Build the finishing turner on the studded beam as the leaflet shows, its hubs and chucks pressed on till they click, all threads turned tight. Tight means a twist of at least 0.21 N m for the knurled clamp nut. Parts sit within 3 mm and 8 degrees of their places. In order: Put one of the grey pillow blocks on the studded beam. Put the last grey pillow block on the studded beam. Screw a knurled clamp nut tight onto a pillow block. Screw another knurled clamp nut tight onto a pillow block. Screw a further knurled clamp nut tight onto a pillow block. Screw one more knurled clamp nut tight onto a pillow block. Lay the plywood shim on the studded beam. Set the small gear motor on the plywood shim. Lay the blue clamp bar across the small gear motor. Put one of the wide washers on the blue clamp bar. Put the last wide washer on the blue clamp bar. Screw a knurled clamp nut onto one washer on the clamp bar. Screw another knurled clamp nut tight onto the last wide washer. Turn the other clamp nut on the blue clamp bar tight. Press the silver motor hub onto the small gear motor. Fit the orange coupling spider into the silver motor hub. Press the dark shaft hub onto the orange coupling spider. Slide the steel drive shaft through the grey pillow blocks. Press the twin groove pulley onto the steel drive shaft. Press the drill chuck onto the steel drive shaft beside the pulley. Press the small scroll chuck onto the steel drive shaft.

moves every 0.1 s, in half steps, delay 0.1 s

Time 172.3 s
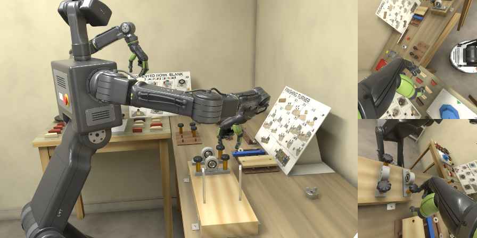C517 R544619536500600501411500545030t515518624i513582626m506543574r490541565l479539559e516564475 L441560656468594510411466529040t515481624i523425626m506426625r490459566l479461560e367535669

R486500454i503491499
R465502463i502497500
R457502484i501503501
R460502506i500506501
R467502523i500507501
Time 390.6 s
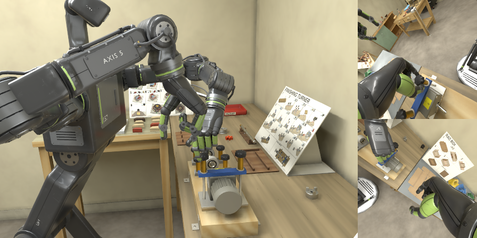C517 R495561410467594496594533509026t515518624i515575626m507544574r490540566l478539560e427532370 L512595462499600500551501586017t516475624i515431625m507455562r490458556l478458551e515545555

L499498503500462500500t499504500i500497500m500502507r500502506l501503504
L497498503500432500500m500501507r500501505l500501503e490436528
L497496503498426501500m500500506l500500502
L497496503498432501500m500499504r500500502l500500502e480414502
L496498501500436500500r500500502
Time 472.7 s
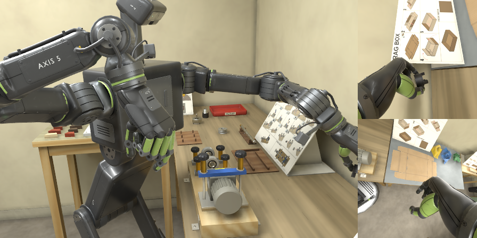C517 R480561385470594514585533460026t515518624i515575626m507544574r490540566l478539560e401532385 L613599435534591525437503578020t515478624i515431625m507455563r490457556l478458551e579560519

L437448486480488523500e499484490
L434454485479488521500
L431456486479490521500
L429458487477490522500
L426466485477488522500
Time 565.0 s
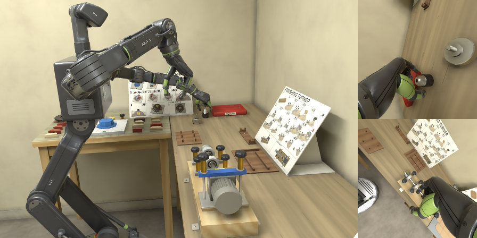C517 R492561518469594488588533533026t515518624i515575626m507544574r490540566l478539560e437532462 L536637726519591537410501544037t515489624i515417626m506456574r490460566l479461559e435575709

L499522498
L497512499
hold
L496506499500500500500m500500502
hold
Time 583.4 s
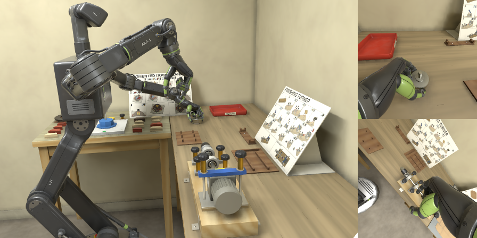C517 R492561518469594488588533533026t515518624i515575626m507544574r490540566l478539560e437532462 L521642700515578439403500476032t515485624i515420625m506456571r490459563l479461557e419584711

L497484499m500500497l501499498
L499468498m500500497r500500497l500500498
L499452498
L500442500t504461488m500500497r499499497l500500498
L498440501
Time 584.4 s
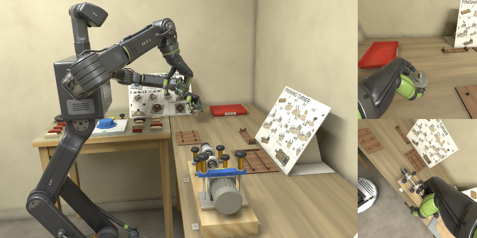C517 R492561518469594488588533533026t515518624i515575626m507544574r490540566l478539560e437532462 L521627700515578439403500476032t514485624i513420625m506455563r490458557l478459552e416576715

hold
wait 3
B499498502
B498492504
B496483507
B494473511
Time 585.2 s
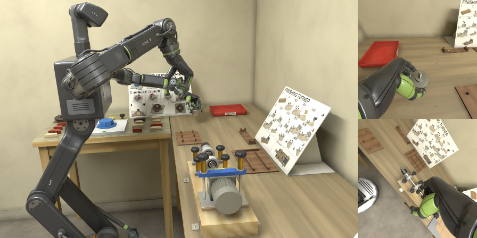C517 R493561518469594487588533534026t515518624i515575626m507544574r490540566l478539560e437532459 L519628699515578439403499475032t514485624i514420625m506455563r490457556l478458551e414576712

B492464515
B491456518
B490449521
B489444523
B488441525
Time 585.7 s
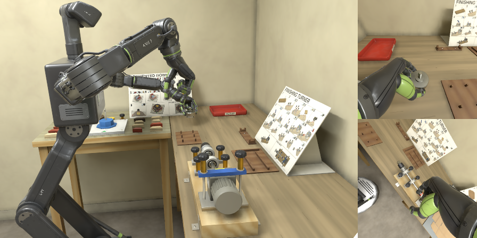C517 R493561503470594486586533539026t515518624i515575626m507544574r490540566l478539560e441532443 L510627685519578440405500470032t514485624i514420625m506455563r490457556l478458551e404576694

B487438526
B487436527
B487437526
B488438526
B488442524
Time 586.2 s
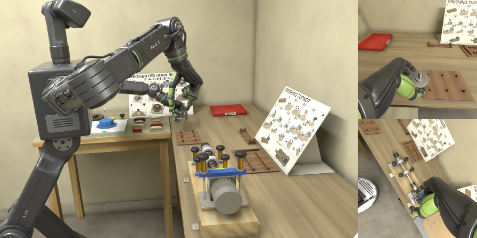C517 R497561479471594483582533547026t515518624i515575626m507544574r490540566l478539560e452532414 L495627662525578442408500461032t514485624i514420625m506455563r490457556l478458551e390576660

B489446523
L499496503 B490451520
B491458517
B493466514
B495474511
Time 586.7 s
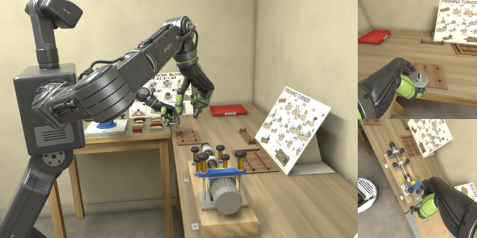C517 R503562458473594481577533554026t515518624i515575626m507544574r490540566l478539560e463532391 L486627641529578445412500453032t514485624i514420625m506455563r490457556l478458551e381576631

B496483507
B498492503
hold
hold
hold
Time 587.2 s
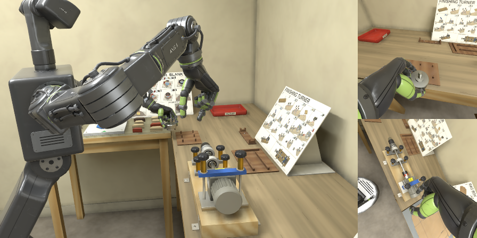C517 R504562453473594480576533556026t515518624i515575626m507544574r490540566l478539560e466532384 L483627635530578445413500451032t514485624i514420625m506455563r490457556l478458551e379576622

hold
hold
hold
hold
hold
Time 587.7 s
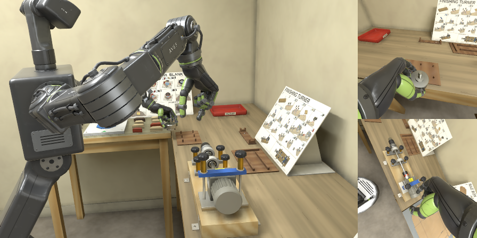C517 R504561453473594480576533555026t515518624i515575626m507544574r490540566l478539560e466532384 L483627635530578445413500451032t514485624i514420625m506455563r490457556l478458551e378576622

L502490493503502501500
L505482484505504503500
L512476473511508507500
L520476462516510512500
L525478454521512514500
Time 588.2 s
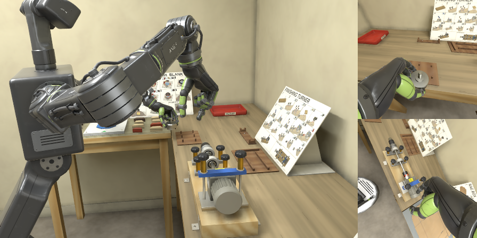C517 R504561453473594480576533555026t515518624i515575626m507544574r490540566l478539560e466532384 L485625632525582449411498455032t514485624i514420625m506455563r490457556l478458551e381574623

L525480452524512518500
L524482455524512518500
L525484452524514516500
L525488452526514515500
L525488452526514517500
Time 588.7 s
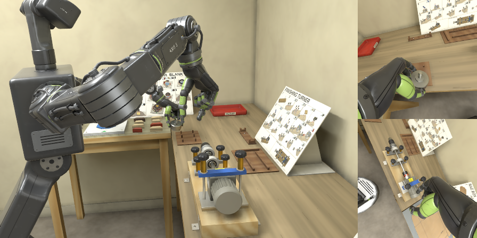C517 R504561453473594480576533555026t515518624i515575626m507544574r490540566l478539560e466532384 L491622621507593465407493464032t514485624i514420625m506455563r490457556l478458551e389573623

L524488450526514515500
L524490450528514514500
L524492450528514514500
L525492452526514515500
L525492452526514515500e562492478
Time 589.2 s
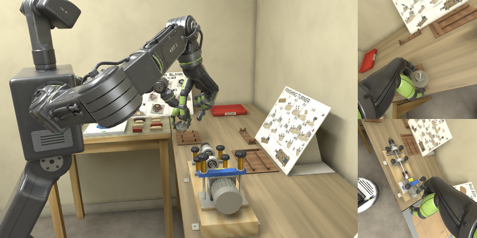C517 R504562453473594480576533555026t515518624i515575626m507544574r490540566l478539560e466532384 L498622608488599492404486475032t515485624i514420625m506455563r490457556l478458551e407574619

L523494453527514512500e562492476
L522494451527514512500t502461488e561494473
L522496451527514512500
L523494453528514510500
L521498454528514510500
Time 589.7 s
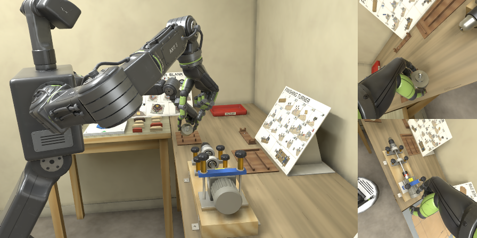C517 R504562453473594480576533555026t515518624i515575626m507544574r490540566l478539560e466532384 L504622597477596517404480482032t514485624i514420625m506455563r490457556l478458551e420572613

L522498451529514512500
L522498451529514512500
L522498451528514510500
L519500454528512508500
L519502454528514508500
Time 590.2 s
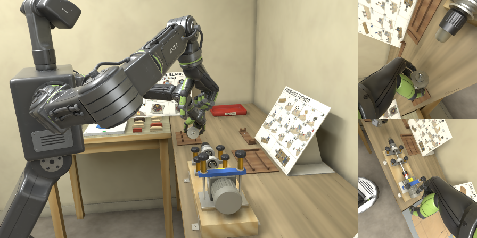C517 R505562453473594480576533556026t515518624i515575626m507544574r490540566l478539560e466532384 L511622584471583548404473489032t514485624i514420625m506455563r490457556l478458551e438572598

L521502454528514510500
L519504454528514508500
L519504454530514507500e541494437
L517506459525510505500
L516506464518508503500
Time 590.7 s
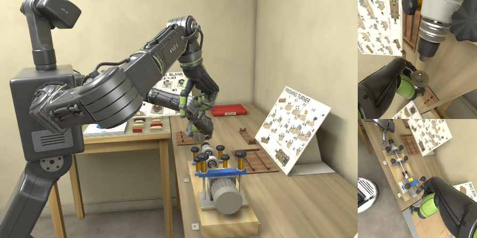C517 R505562453473594480576533556026t515518624i515575626m507544574r490540566l478539560e466532384 L516624574472566570406468493032t514485624i514420625m506455563r490457556l478458551e448571585

L509508474511506503500
L503506484
L501500496
hold
hold
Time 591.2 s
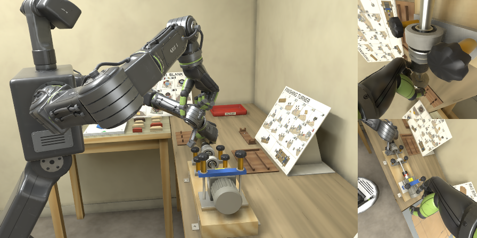C517 R505562453473594480576533556026t515518624i515575626m507544574r490540566l478539560e466532384 L519626568473559577406466493032t514485624i514420625m506455563r490457556l478458551e451572576

hold
hold
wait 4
L500494500502498499500
L503494497502496499500
L502496493502496499500
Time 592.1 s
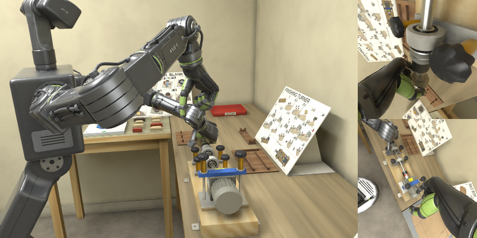C517 R504562453473594480576533556026t515518624i515575626m507544574r490540566l478539560e466532384 L520626568473558577406466493032t514485624i514420625m506455563r490457556l478458551e452572576

L500496492
L497496490
L498494492
L497496490
L498496492
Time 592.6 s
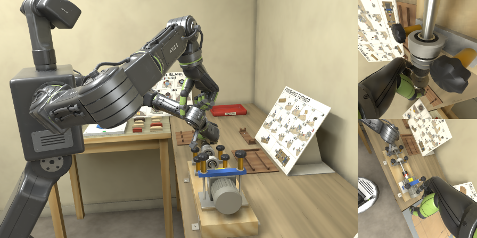C517 R504562453473594480576533556026t515518624i515575626m507544574r490540566l478539560e466532384 L520626565472558577406466491032t514485624i514420625m506455563r490457556l478458551e453573573

L498496492t504461487
L498496492
L498496494
hold
hold
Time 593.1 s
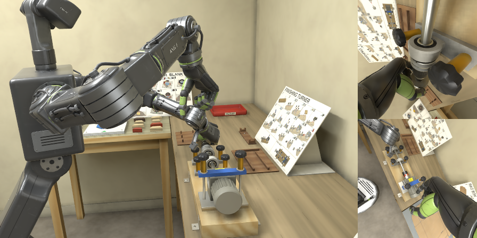C517 R504562453473594480576533556026t515518624i515575626m507544574r490540566l478539560e466532384 L520626564472558577406466491032t515485624i514420625m506455563r490457556l478458551e453573571

L497496499t503458486i506544485
L498496494
L497496490t503458485i505545484
L497496490500498500500
L498496492
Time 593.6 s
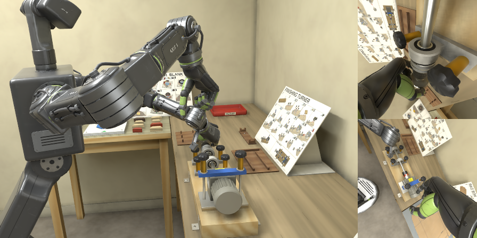C517 R505562453473594480576533556026t515518624i515575626m507544574r490540566l478539560e466532384 L521626562472558576406466491031t514484624i518420625m506455563r490457556l478458551e454573570

L498496492
L498496488t506459486
L498496486
L498494482
L498494480t508459486
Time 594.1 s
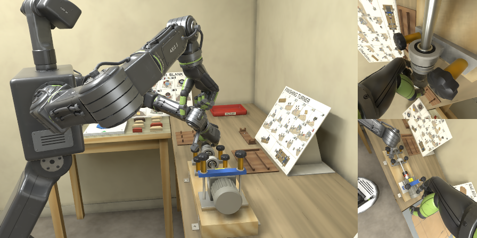C517 R505562453473594480576533556026t515518624i515575626m507544574r490540566l478539560e466532384 L520626561471557576406466489031t513484624i518419625m506455563r490457556l478458551e454573568

L499494475
L500494473
L499494469
L499494465t506458486
L501494462
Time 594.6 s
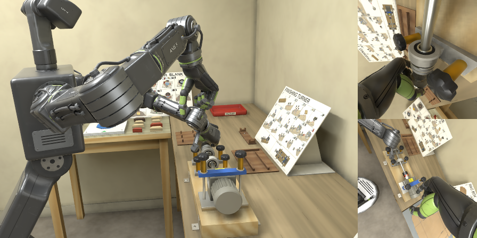C517 R504561454473594480576533556026t515518624i515575626m507544574r490540566l478539560e466532384 L520626561470557576407466489031t512483624i518419626m506455563r490457556l478458551e454573568

L500494460
L498494494500500500500
L499492496500502500500
L500494492
hold
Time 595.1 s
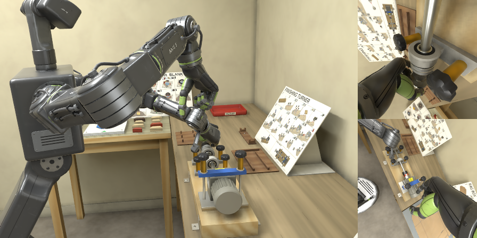C517 R504562452473594480576533555026t515518624i515575626m507544574r490540566l478539560e465532384 L520626561470557577407467488031t512483624i518419626m506455563r490457556l478458551e454573568

hold
hold
L499494490498504501500t506460487i502545484
L498496494498502501500t503480496i500522496
L497496499500500500500t500501500i500499500
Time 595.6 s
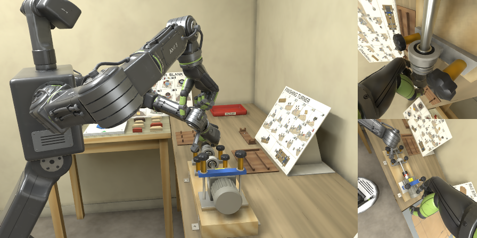C517 R504562453473594480576533556026t515518624i515575626m507544574r490540566l478539560e466532384 L520626561470557577407466489031t512483624i518419626m506455563r490457556l478458551e454573568

L497496499t500502500i501497500
Lt500504500i501496500
Lt501515499i499489500m500501503r500501502l500501502
Lt502514500i497488500m500500506r500501504l500501503
Lt502508500i497495500m500500506r500503505l501502506
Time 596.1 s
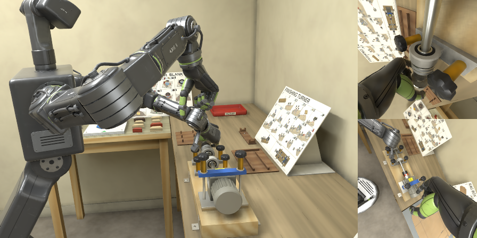C517 R504562453473594480576533556026t515518624i515575626m507544574r490540566l478539560e466532384 L521625561470557577407466489050t513497624i517407626m506456566r490458558l478459552e454573568

L497498503t502500500i498503499m500500506r500501506l500501504
L497494499m500501505l500500503
L500486494r500499503l500500502
L503472484m500500502r500500502
L507458475r500500502l501500501
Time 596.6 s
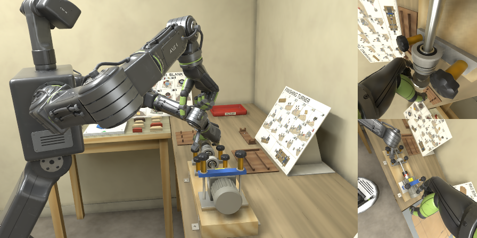C517 R504562453473594480576533556026t515518624i515575626m507544574r490540566l478539560e466532384 L521624560470557577407466489048t515497624i516410625m506457573r490459564l478460558e454573567

L507460475l501500501
L505470482
L501484491l500501501
hold
hold
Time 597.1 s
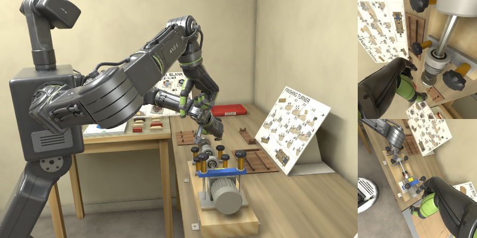C517 R504562453473594480576533556026t515518624i515575626m507544574r490540566l478539560e466532384 L523617555470557577407466489049t515497624i515410625m506456574r490459566l479461559e456569563

hold
L496496501
hold
Le503488497
Le507470496
L498498501e508458493
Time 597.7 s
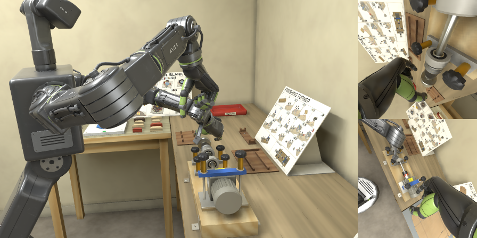C517 R504562453473594480576533556026t515518624i515575626m507544574r490540566l478539560e466532384 L523617555470557577407466489049t515497624i515410625m506456574r490459566l478461559e457566563

Le508456491
L498496501499500498500e507458489
Le505458488
Le507460481
Re500498500 Le505460477
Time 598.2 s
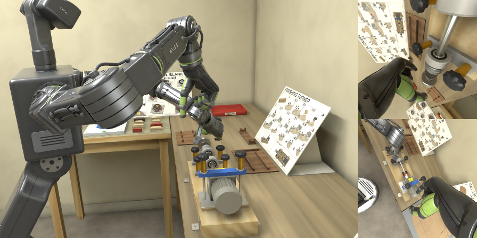C517 R504562453473594480576533556026t515518624i515575626m507544574r490540566l478539560e466532384 L523616555471556577406467489049t515497624i515410625m506456574r490459566l478461559e459556561

L499496503e505464475
Le502478485
hold
hold
hold
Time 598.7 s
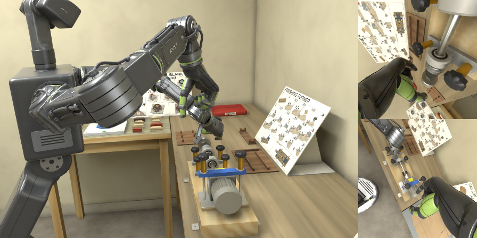C517 R504561453473594480576533556026t515518624i515575626m507544574r490540566l478539560e466531384 L523616555471557577406467489049t515497624i515410625m506456574r490459566l478461559e459548558

hold
L494482502498500501500e499500509
L492462502494498500500e494496527
L489436506487496500500e492486540
L485416511483494499500e486468548
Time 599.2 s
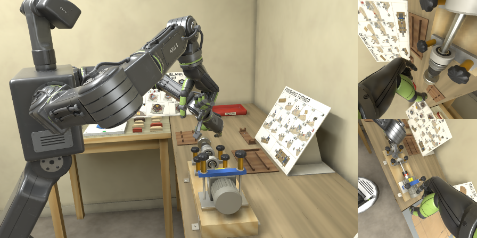C517 R504562453473594480576533556026t515518624i515575626m507544574r490540566l478539560e466532384 L522611555470559575407466489049t515497624i515410625m506456574r490459566l478461559e459548561

L478406515480494498500e481452552
L470406518479494498500
L461410523477492499500
L455414529477492499500e461452563
L448420533477494499500e451448566
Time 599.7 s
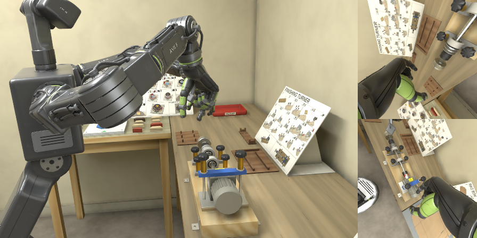C517 R504562453473594480576533556026t515518624i515575626m507544574r490540566l478539560e466532384 L513585560468575558406466491049t515497624i515410625m506456574r490459566l478461559e450533581

L441426538477494499500e448458567
L435434541477492499500e444472568
L432442542477492499500
L428450544477492501500
L424456545477492501500
